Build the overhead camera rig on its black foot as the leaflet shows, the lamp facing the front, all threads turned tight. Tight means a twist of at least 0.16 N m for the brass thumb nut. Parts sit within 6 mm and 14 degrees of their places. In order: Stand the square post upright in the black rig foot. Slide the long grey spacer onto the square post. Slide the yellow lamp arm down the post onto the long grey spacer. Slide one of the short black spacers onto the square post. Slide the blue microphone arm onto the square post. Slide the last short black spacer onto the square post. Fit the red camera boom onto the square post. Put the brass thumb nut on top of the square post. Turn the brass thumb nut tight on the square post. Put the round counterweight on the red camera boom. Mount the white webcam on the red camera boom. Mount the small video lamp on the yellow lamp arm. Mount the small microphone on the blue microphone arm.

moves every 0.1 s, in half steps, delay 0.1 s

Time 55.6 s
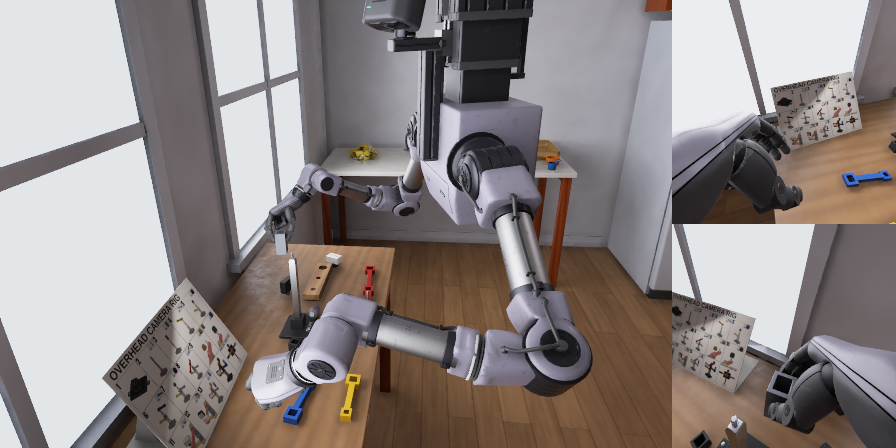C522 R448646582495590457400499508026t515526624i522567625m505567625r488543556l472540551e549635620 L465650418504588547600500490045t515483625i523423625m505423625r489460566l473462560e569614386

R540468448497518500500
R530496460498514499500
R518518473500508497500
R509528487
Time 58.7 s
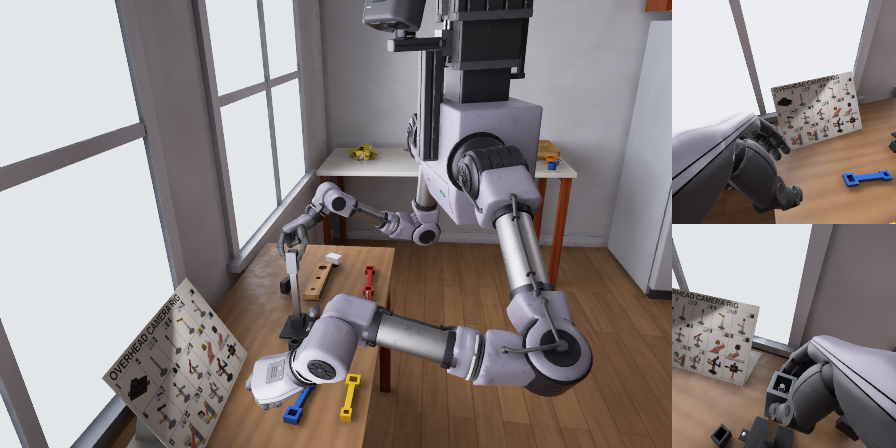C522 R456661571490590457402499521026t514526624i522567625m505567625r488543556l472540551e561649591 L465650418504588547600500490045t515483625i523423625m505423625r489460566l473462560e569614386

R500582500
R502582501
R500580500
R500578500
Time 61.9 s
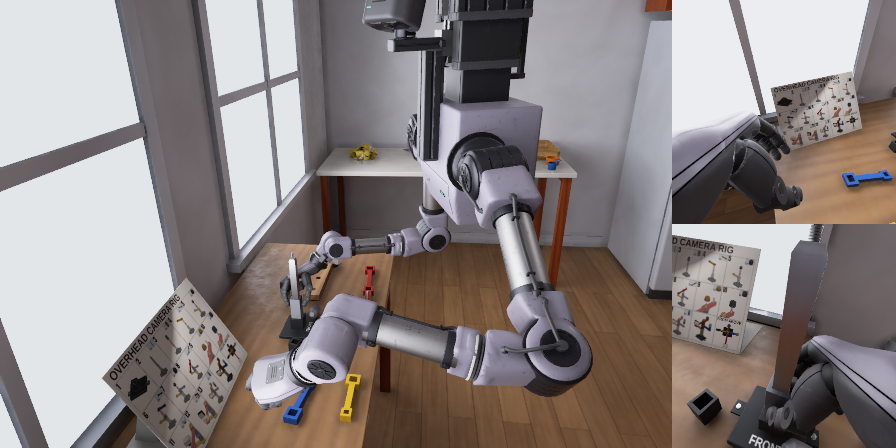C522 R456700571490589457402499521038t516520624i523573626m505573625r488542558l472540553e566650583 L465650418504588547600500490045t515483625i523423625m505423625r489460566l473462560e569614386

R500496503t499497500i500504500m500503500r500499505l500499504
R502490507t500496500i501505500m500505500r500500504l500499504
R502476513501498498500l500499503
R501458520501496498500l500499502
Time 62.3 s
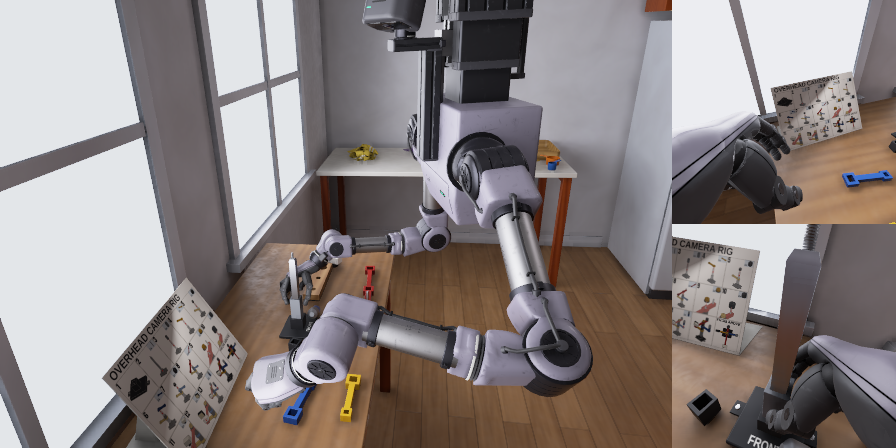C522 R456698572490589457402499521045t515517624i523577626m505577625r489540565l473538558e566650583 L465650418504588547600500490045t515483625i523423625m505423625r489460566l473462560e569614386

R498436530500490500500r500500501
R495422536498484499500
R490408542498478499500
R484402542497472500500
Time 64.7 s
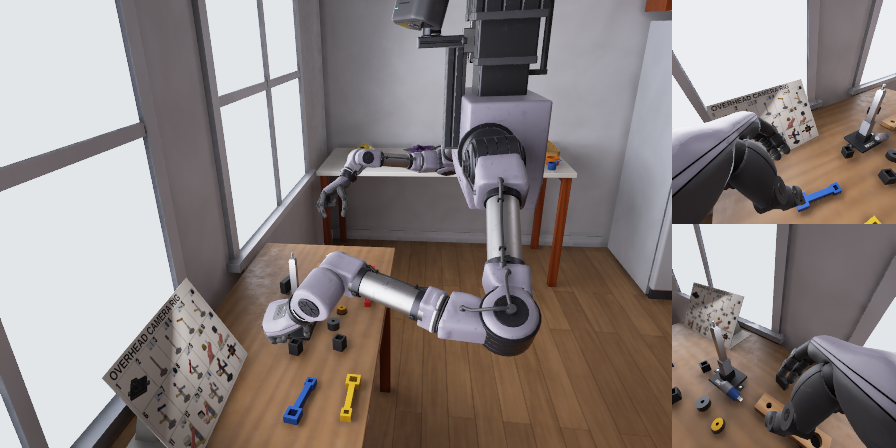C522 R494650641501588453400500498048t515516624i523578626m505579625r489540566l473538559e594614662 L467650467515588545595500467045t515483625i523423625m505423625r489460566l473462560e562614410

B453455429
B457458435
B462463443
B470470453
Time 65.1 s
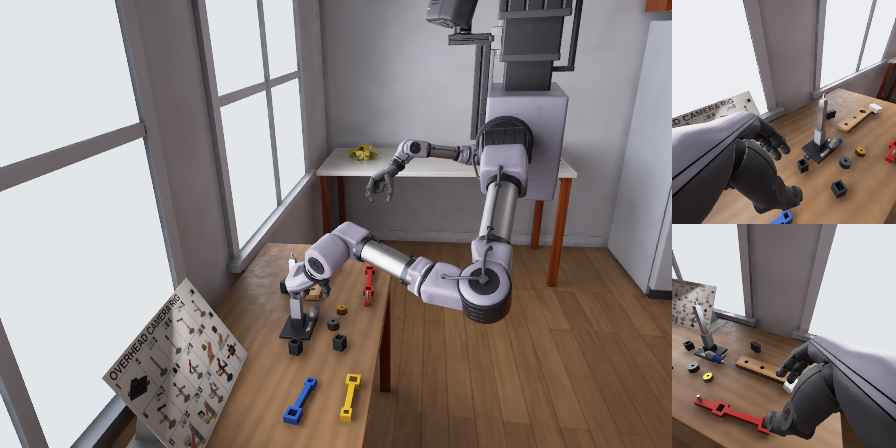C522 R538650673492588454402500518048t515516624i523578626m505579625r489540566l473538559e641614674 L478650508524588541586500449045t515483625i523423625m505423625r489460566l473462560e559614434

B479479468
B489488482
hold
hold
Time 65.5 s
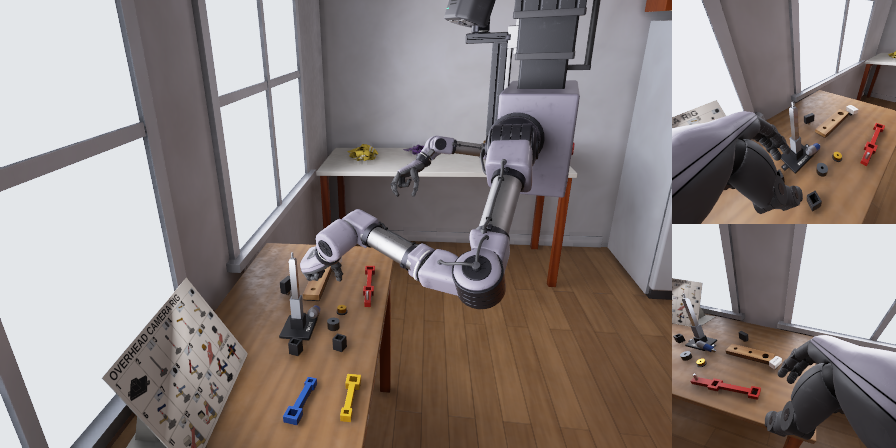C522 R559650684488588455403500526048t515516624i523578626m505579625r489540566l473538559e667614677 L485650525527588539582500442045t515483625i523423625m505423625r489460566l473462560e560614446

hold
hold
hold
hold
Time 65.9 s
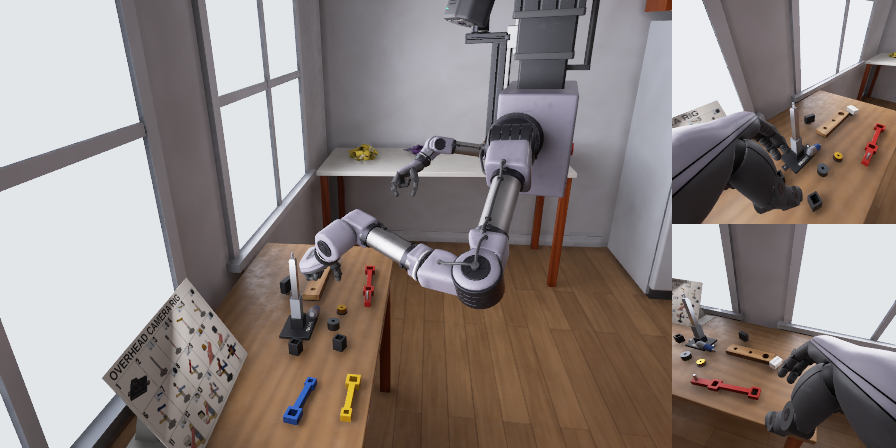C522 R558650683488588455403500526048t515516624i523578626m505579625r489540566l473538559e666614677 L485650524527588539582500443045t515483625i523423625m505423625r489460566l473462560e560614446

hold
R504500501 L502510492500498500500t500496500i500503500m500503500
R506500501 L506524483500494500500t500495500i500505500m500505500
R510500502500502500500 L510546469498490500500
R514500503500504500500 L513564458498486502500t501489498i500505499m500504499r500500499l500500499
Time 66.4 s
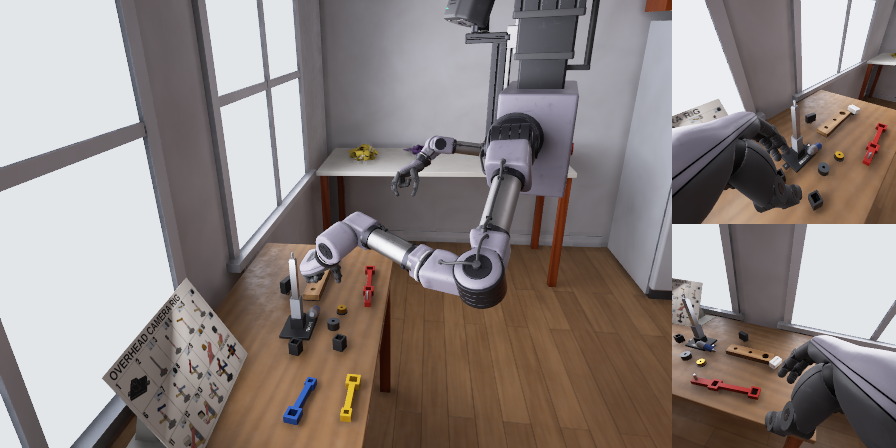C522 R559650684488588455403500526048t515516624i523578626m505579625r489540566l473538559e667613677 L485652522526588539583500444040t515480625i523426625m505425625r489460566l473462560e561613444

R512500502 L515578448498484502500t500499500i500501500m500501500r500501500l500499500
R508500502 L518586442498482502500r500501500l500500501
L517590438498482502500r500500501l500500501
R502500500 L517588438498482502500
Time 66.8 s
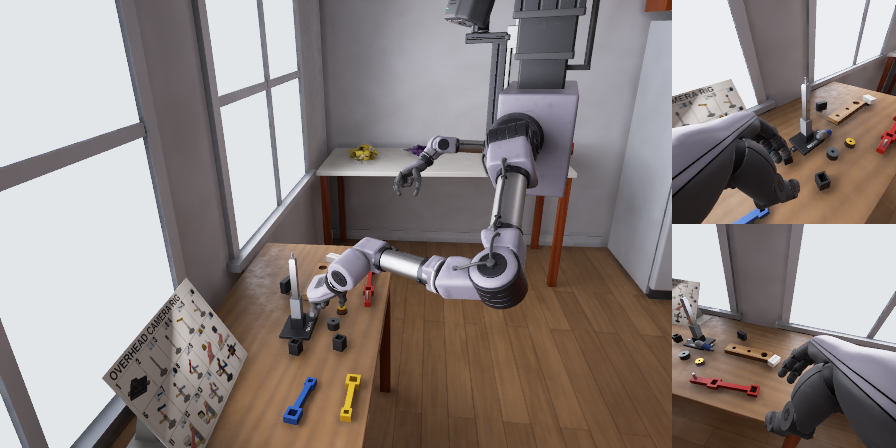C522 R561650684487588455404500527048t515516624i523578626m505579625r489540566l473538559e671608679 L488667512521589540589500453033t515476624i523429625m505428625r489460566l473462559e569611440

L517588438498480502500
L519590439498480500500
L518592441496480499500
L517590440496480501500
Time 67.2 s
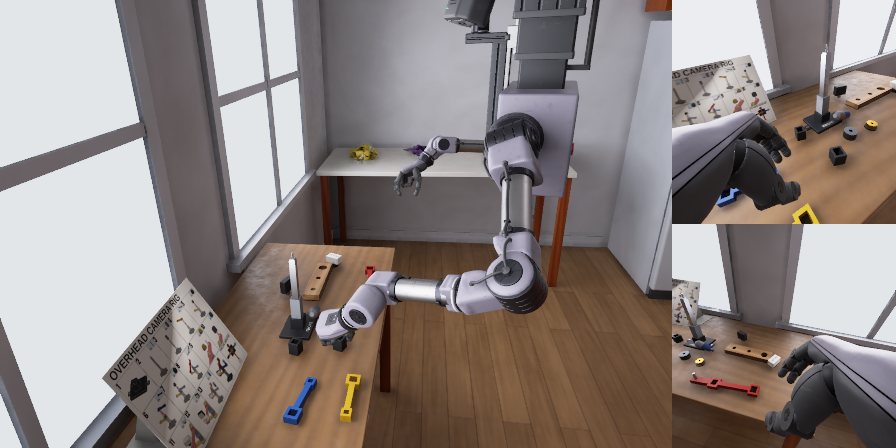C522 R561650684487588455404500527048t515516624i523578626m505579625r489540566l473538559e671607679 L491686500515590542594500466035t515478625i523428625m505428625r489460567l473462560e577615440

L518584444498482502500
L514572452498484502500
L510554463498488502500
R500500500 L505534477498492502500
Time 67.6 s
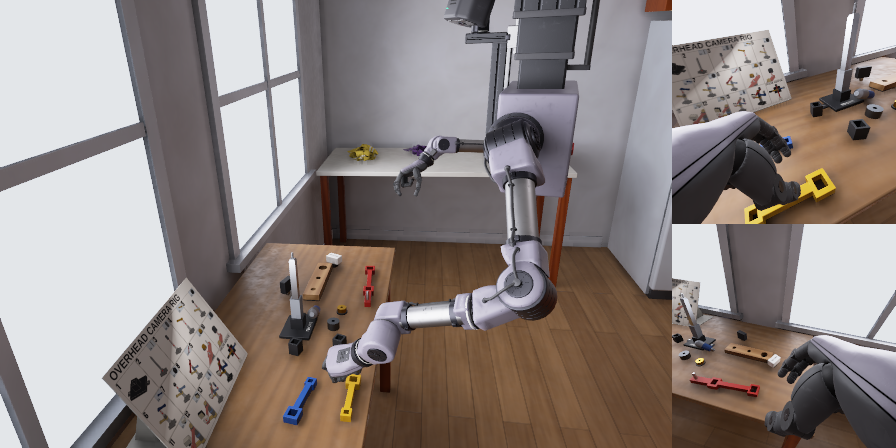C522 R561650684487588455404500527048t515516624i523578626m505579625r489540566l473538559e671607679 L494703488509590542598500478035t515478625i523428625m505428625r489460567l473462560e583622444

L503518486
hold
hold
hold
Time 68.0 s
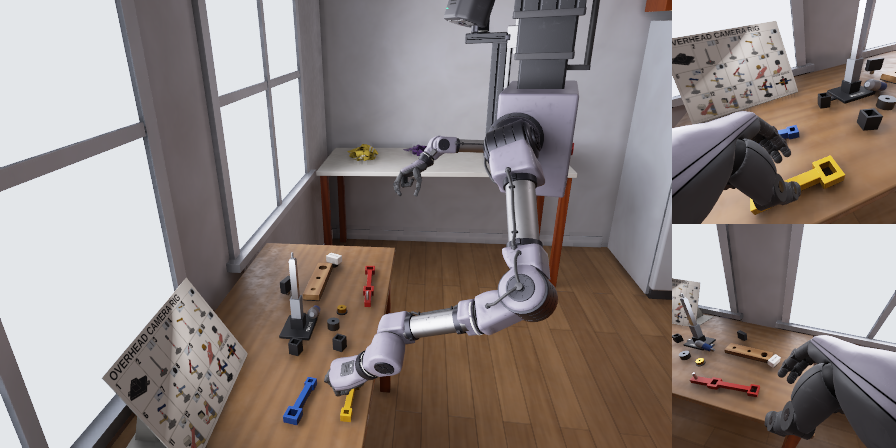C522 R561650684487588455404500527048t515516624i523578626m505579625r489540566l473538559e671607679 L495708485507591542598500482035t515478625i523428625m505428625r489460567l473462560e585624446

L501508504
L503520507
L504536511
L503544517
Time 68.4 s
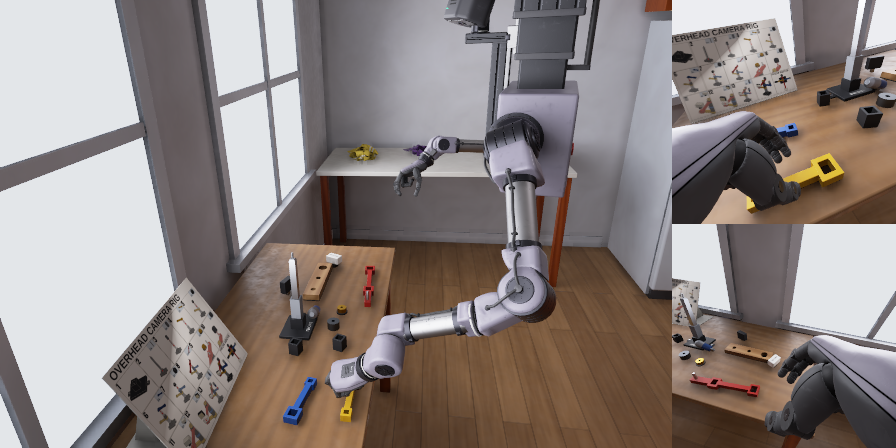C522 R561650684487588455404500527048t515516624i523578626m505579625r489540566l473538559e671607679 L496710486507591541598500482035t515478625i523428625m505428625r489460567l473462560e585625447

L504546519
L504542519t500498500i500502500m500501500
L501530513t500496499i500501500r500500499l500500499
L501516506t501489498i500504499m500504499r500500498l500500498
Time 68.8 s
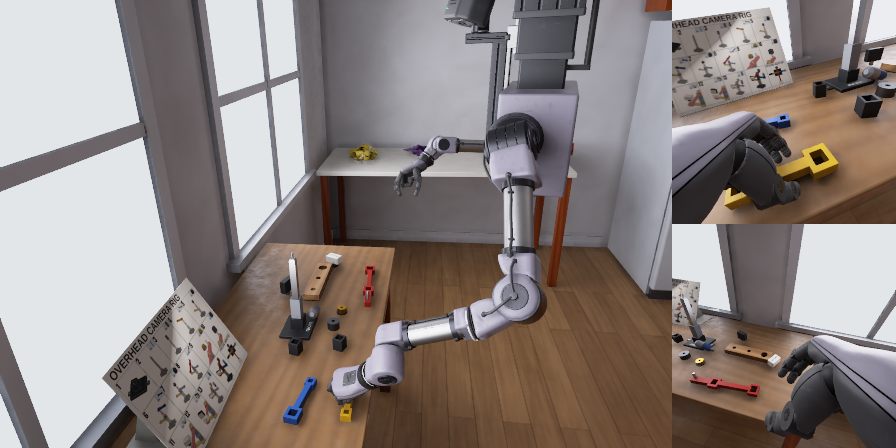C522 R561650684487588455404500527048t515516624i523578626m505579625r489540566l473538559e671607679 L496719490507591542598500482033t515477625i523429625m505428625r489460567l473462560e585632455

Lt500499500i500501500m500502500r500500499l500500499
L502504500t500495499i500503500m500502500
Lt500502501i500500501m500500501r500500501l500500501
Lt500498500i500503500m500503501
Lt500498501i500505500m500503501
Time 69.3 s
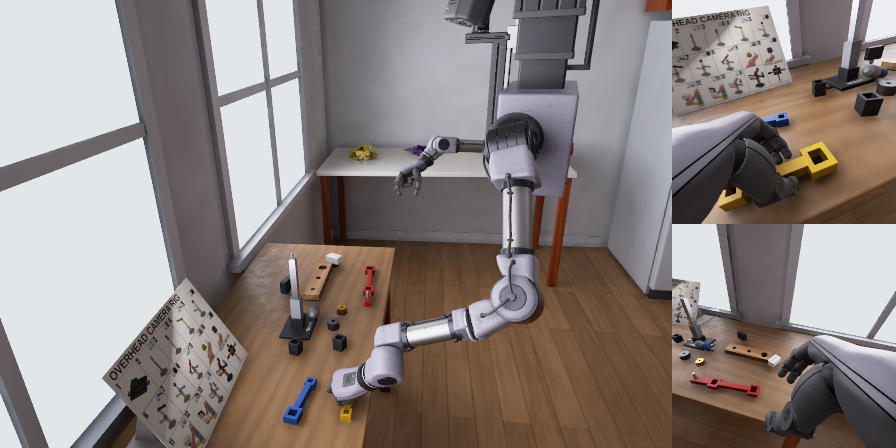C522 R561650684487588455404500527048t515516624i523578626m505579625r489540566l473538559e671607679 L496720490507591541598501482025t515471624i522432626m505431624r489460566l473462559e585634457

Lt500496500i499506500m500504501
Lt500496500i500505500m500505500
Lt500501500i499505500m500505500
Lt500502500i499506500m500505500
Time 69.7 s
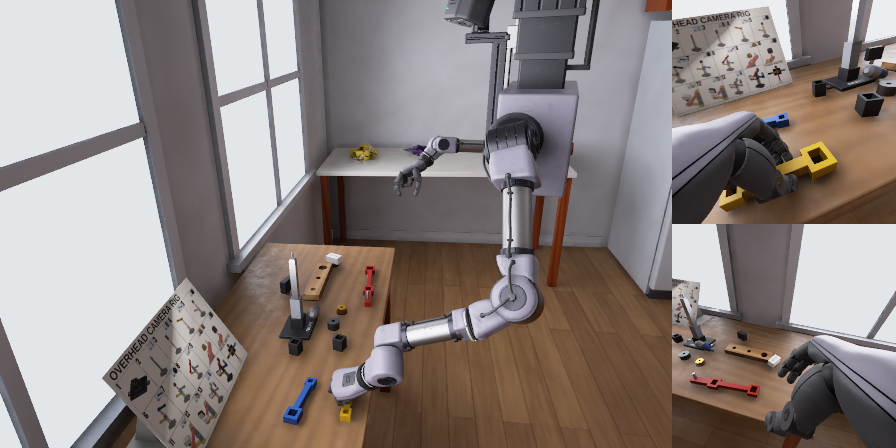C522 R561650684487588455404500527048t515516624i523578626m505579625r489540566l473538559e671607679 L496720490507591541598501482017t515468624i522438626m505435625r489460566l473462559e585634457

Li500501500m500504500
Lm500505500
hold
Lm500504501
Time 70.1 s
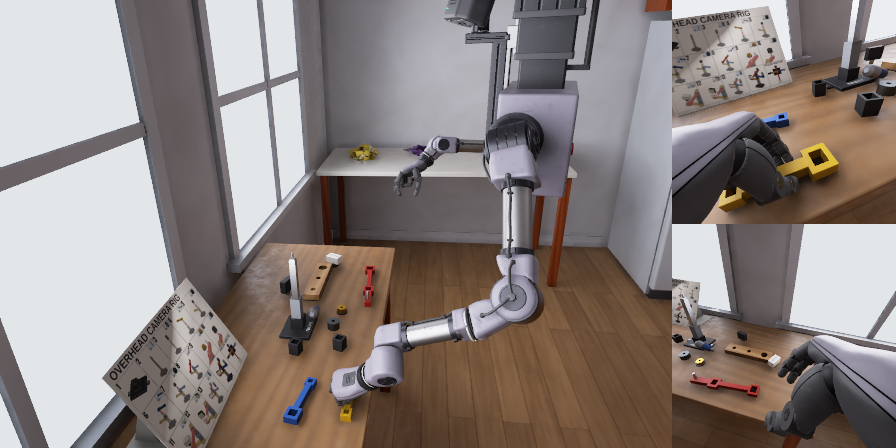C522 R561650684487588455404500527048t515516624i523578626m505579625r489540566l473538559e671607679 L496720490507591541598501482016t515470624i522440626m505440625r489460566l473462559e585634457

Lt501491498i500505499m500502499
Lt502475491i499514495m500510495r500500497l500500498
Lt505462481i498520491m500516490
Lt505460479i498522490m500519490r500500497l500500497
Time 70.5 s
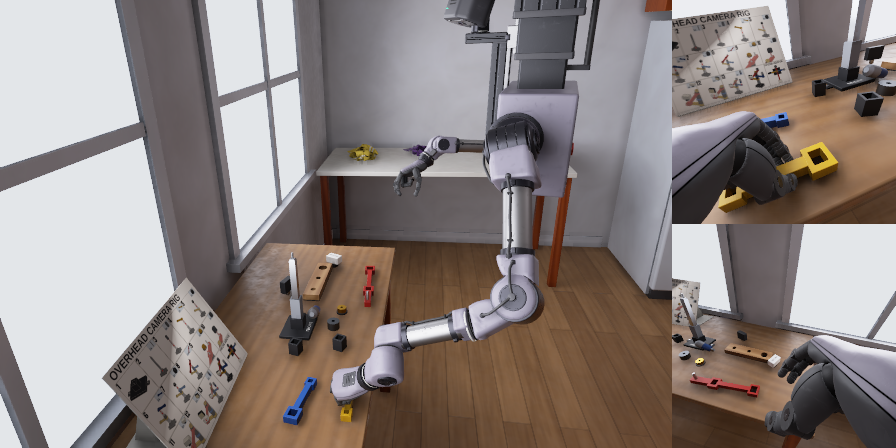C522 R561650684487588455404500527048t515516624i523578626m505579625r489540566l473538559e671607679 L496720490507591541598501482011t515467624i521442625m505441624r489460565l473462559e585634457

L502500498m500519490r500500497
L502494498i498522490r500500497l500500498
L502480500r500500497l500500498
L500466500t505468485i498519492m500516492r500500497l500500498
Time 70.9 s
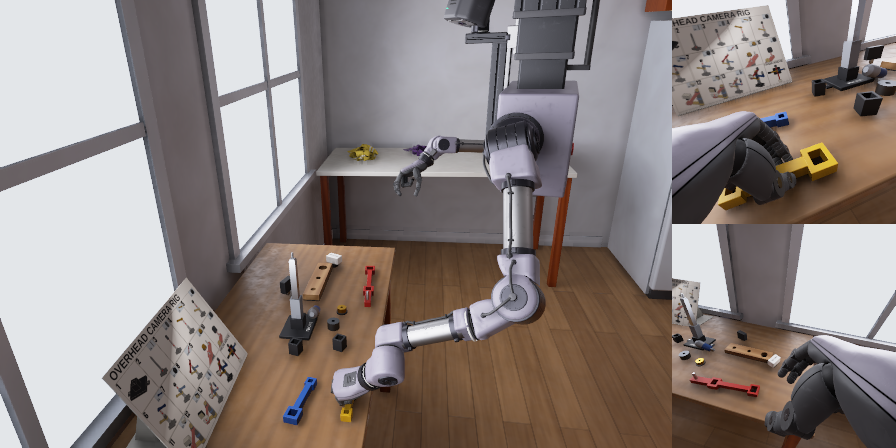C522 R561650684487588455404500527048t515516624i523578626m505579625r489540566l473538559e671607679 L496720490507591541598500482010t514466623i521442625m505441624r489460561l473462556e585634456

L498454500t504473488i499516493m500514493l500500498
L498452498t505472488i499517493r500499497l500499498
L500458500t505468485i498519492m500516492l500499498
L500472502t506465483i498520491m500518491l500499498
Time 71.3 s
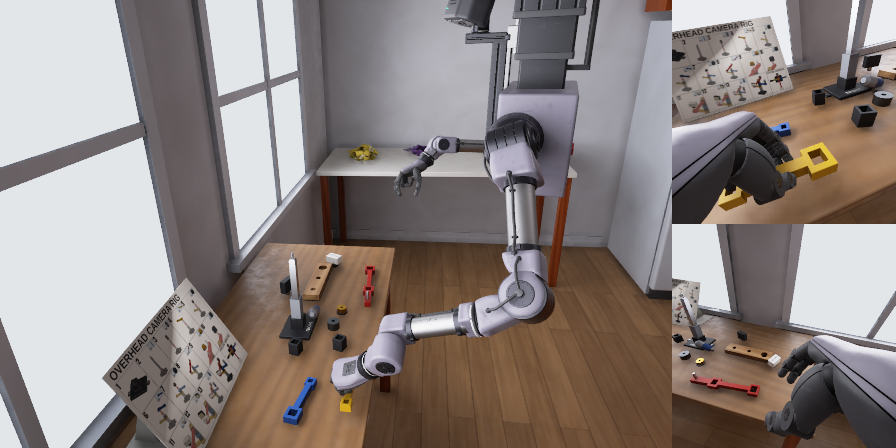C522 R561650684487588455404500527048t515516624i523578626m505579625r489540566l473538559e671607679 L496711490507591541598500482010t515466624i521442625m505441624r488459557l473462553e587629451

L500486502t506463481i498522490m500518490r500499499
Lr500498499l500499499
Lt505464481i498521490l500499499
hold
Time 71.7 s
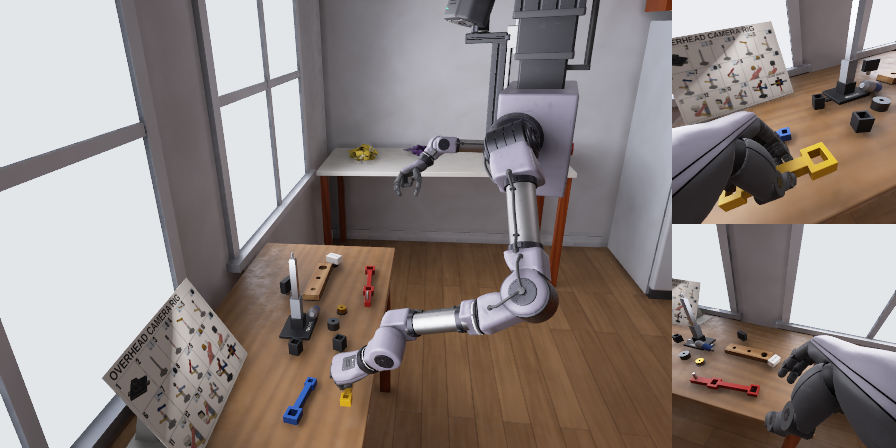C522 R561650684487588455404500527048t515516624i523578626m505579625r489540566l473538559e671607679 L496708490507591541598500482010t515466623i521442625m505442624r488458556l472461552e587627448

hold
L500500500
R498500500 L497496504
R496500499 L491486512
R492500498 L482472529
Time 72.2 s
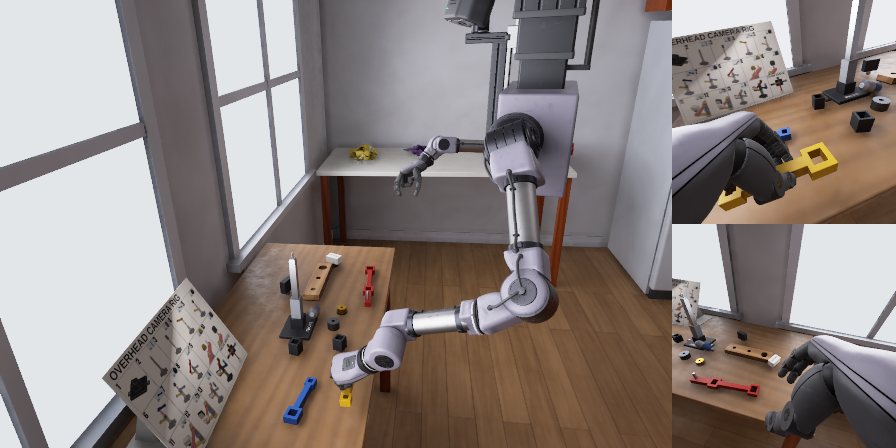C522 R561650684487588455404500527048t515516624i523578626m505579625r489540566l473538559e671608679 L496708491507591541598500482010t515466623i521442625m505441624r488457556l472460551e587627448

R488500498500498500500 L470456545
R488500500 L463442558
R490500498500498500500 L458432567t506465482
R494500499 L454426572
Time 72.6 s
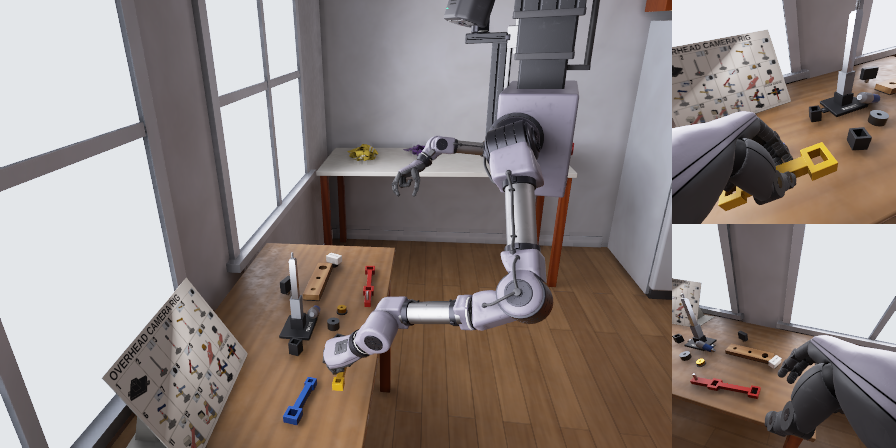C522 R560650684488588455404500527048t515516624i523578626m505579625r489540566l473538559e668612677 L492701497507591541598500482010t515466623i521442625m505441624r488457556l472460551e585629451

L454426572500502502500
L454424572
L454422574
L454422574502500500500
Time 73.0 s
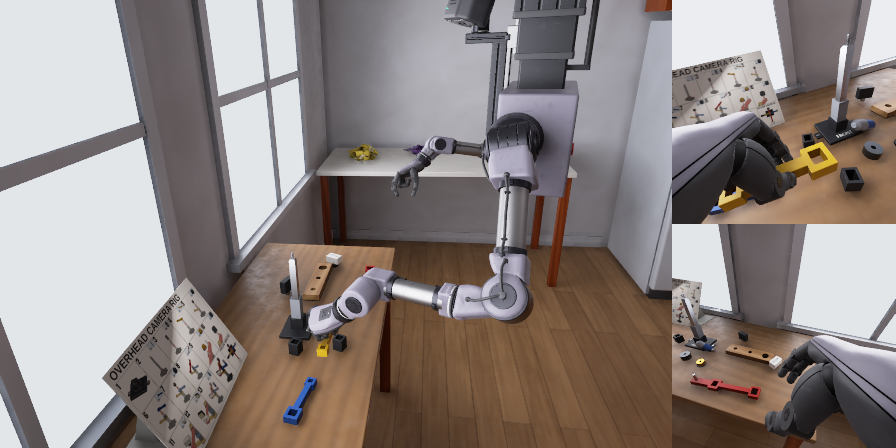C522 R559650683488588455403500526048t515516624i523578626m505579625r489540566l473538559e667614677 L483687511507591541598501481010t515466623i521442625m505442624r488457556l472460551e579634459

L454424572
L454426572
L452426576500502502500
L451430578
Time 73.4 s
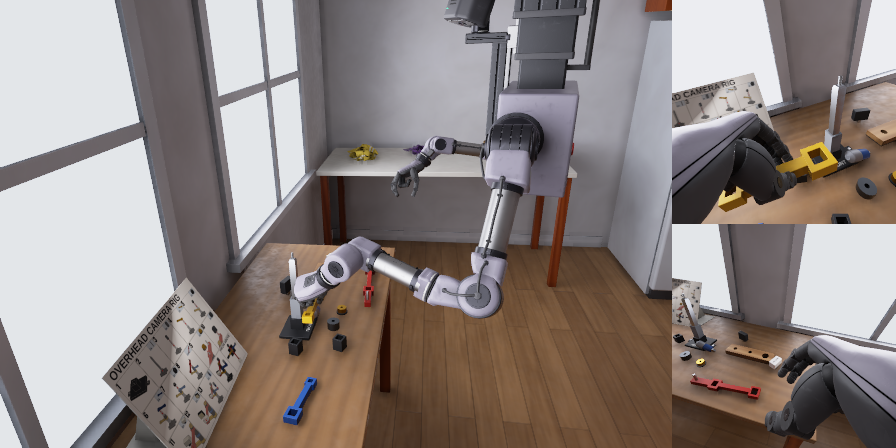C522 R559650683488588455403500526048t515516624i523578626m505579625r489540566l473538559e667614677 L472669528507591542598501481010t515466623i521442625m505442624r488457556l472460551e568640473

L451432578
L451436580
L451440580502500502500
L454452576
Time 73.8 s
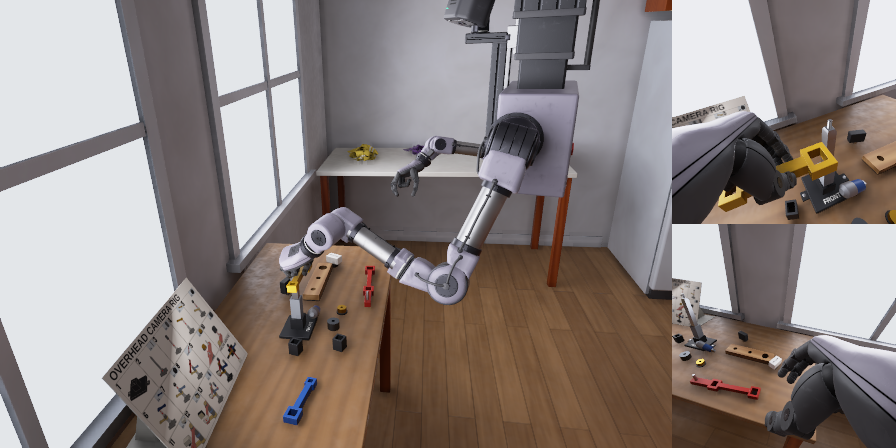C522 R559650683488588455403500526048t515516624i523578626m505579625r489540566l473538559e667614677 L462655544507591541598502480010t515466623i521442625m505442624r488457556l472460551e556642495

L463474560
L473496543
L485516525
R500500500 L494526511
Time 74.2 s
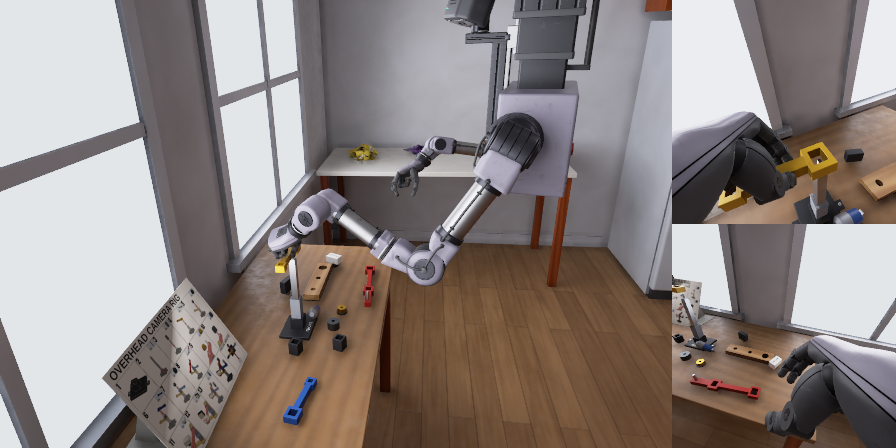C522 R559650683488588455403500526048t515516624i523578626m505579625r489540566l473538559e667614677 L454649557506591542598503480010t515466623i521442625m505442624r488457556l472460551e548639512

L500526502
L498514500
L498506500
hold
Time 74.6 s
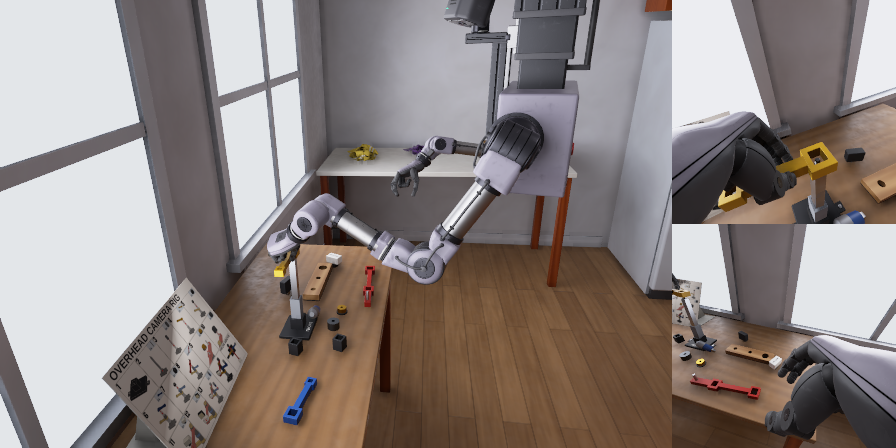C522 R559650683488588455403500526048t515516624i523578626m505579625r489540566l473538559e667614677 L453654559506591542598503480010t515466623i521442625m505442624r488457556l472460551e549639513

hold
hold
L500502500
L500506500498500502500
L502508500
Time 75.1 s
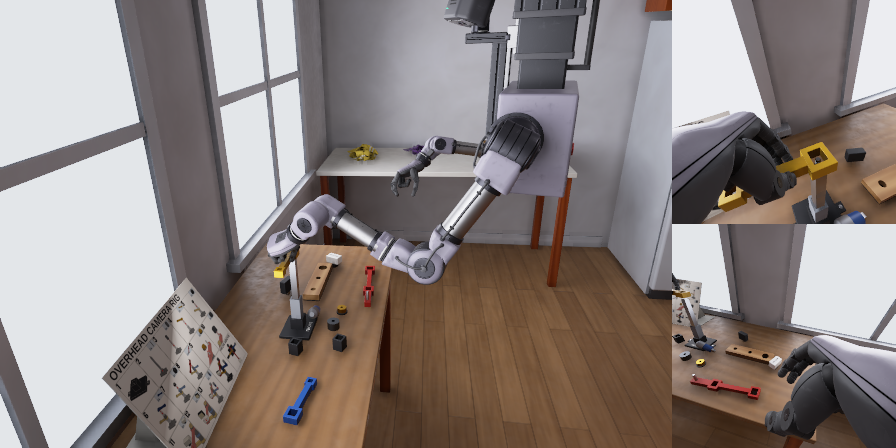C522 R559650683488588455403500526048t515516624i523578626m505579625r489540566l473538559e667614677 L453654559506591542598503480010t515466623i521442625m505442624r488457556l472460551e549639513

L502510500
L500512500
L500512500
L500510500
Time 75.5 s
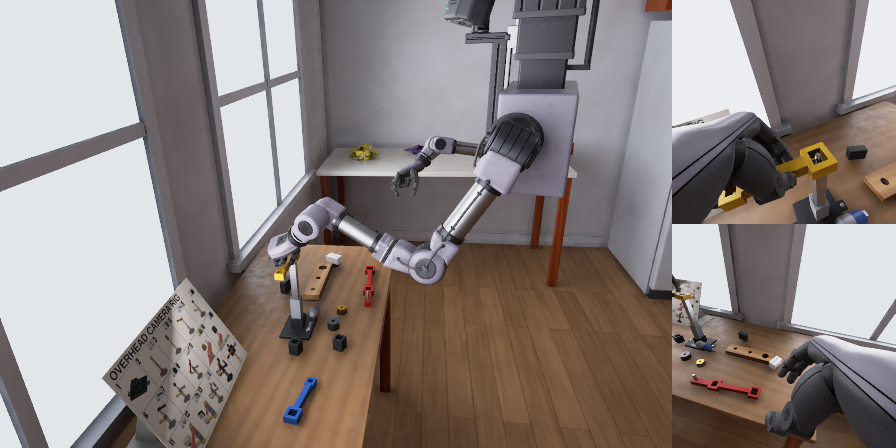C522 R559650683488588455403500526048t515516624i523578626m505579625r489540566l473538559e667614677 L453657559505591541598503480010t515466623i521442625m505442624r488457556l472460551e550640514

L500510500
L500508500
hold
L500500500
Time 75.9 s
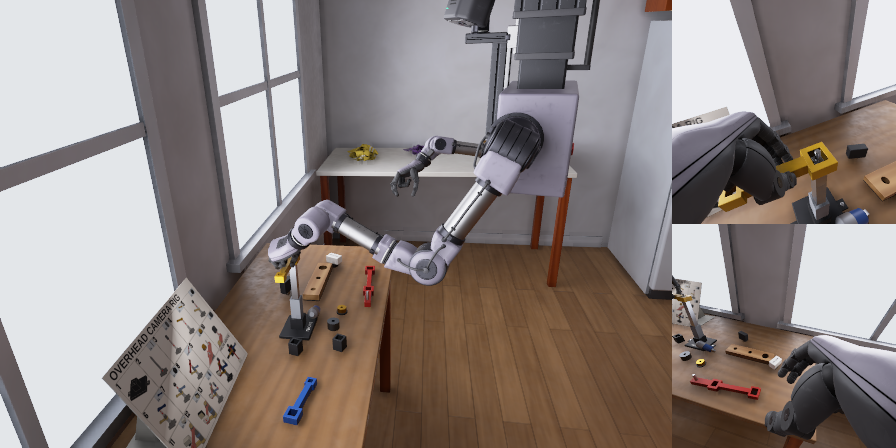C522 R559650683488588455403500526048t515516624i523578626m505579625r489540566l473538559e667614677 L453658559505591541598504480010t515466623i521442625m505442624r488457556l472460551e550640514

hold
L500500500
L500510500
L500524500
L500546500
L500560500
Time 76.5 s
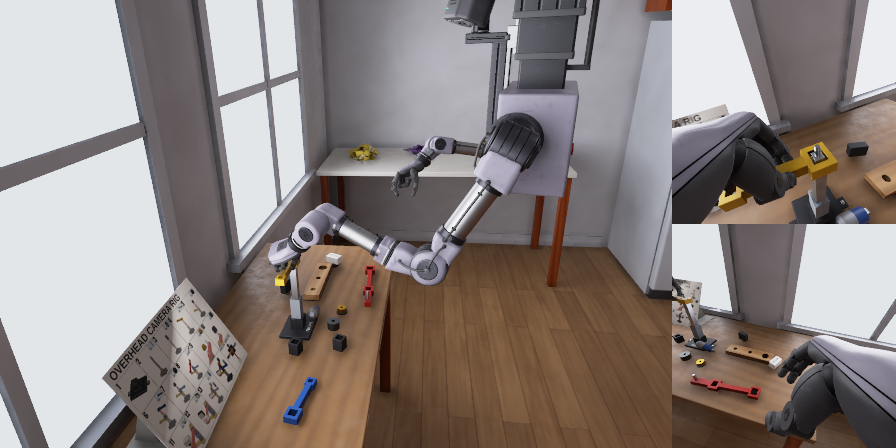C522 R559650683488588455403500526048t515516624i523578626m505579625r489540566l473538559e667614677 L453662559505591541598503480010t515466623i521442625m505442624r488457556l472460551e551640514

L500572500
L500576500t506465483i498522490m500517491
L500578500
L500572498
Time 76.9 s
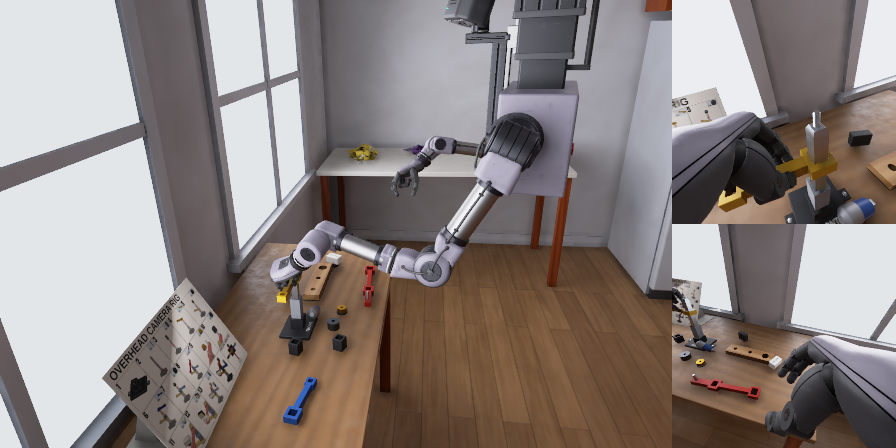C522 R559650683488588455403500526048t515516624i523578626m505579625r489540566l473538559e667614677 L453676559505591541598503480010t515466624i521442625m505442624r488457556l472460551e553642514

L498560498
L498544500
L500530502t505466484
L500520500
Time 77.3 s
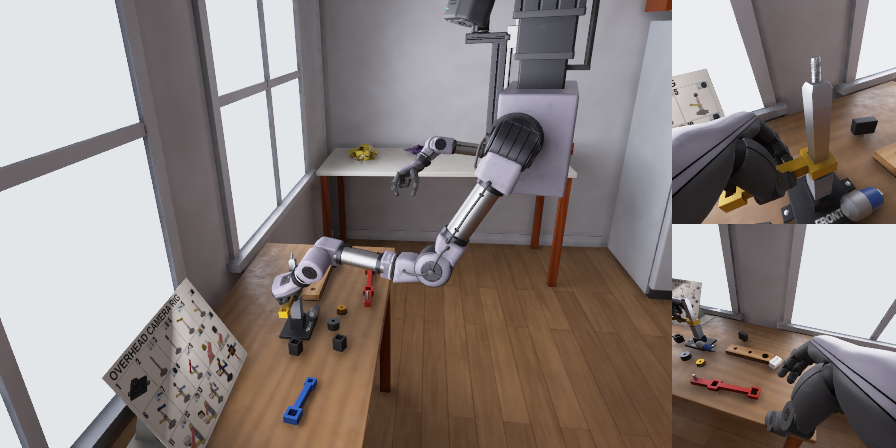C522 R559650683488588455403500526048t515516624i523578626m505579625r489540566l473538559e667614677 L453688559505591541598503480010t515466624i521442625m505442624r488457556l472460551e554642515

L500512500
L500506500
hold
Lt505467484i498521490m500516492
